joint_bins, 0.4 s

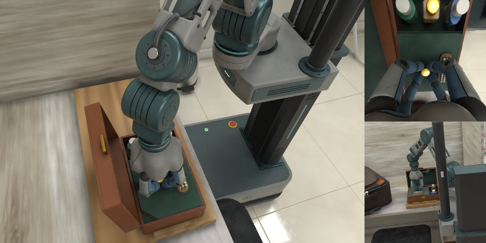R joints -42 -1 28 110 -1 44 -94, 445 362 109, -3 -2 -100, -74 67 2, 15, tips 0 -17 157, 17 0 157, 0 17 157, -17 0 156. Torso joints 583. Base. Camera 503 662 698, -21 -59 -78, -96 27 5

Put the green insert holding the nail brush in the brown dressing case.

128 128 133 129 128 122 128 1 128 128 128 128 128 128 128 128 127 128 128 128 128 128 128 128
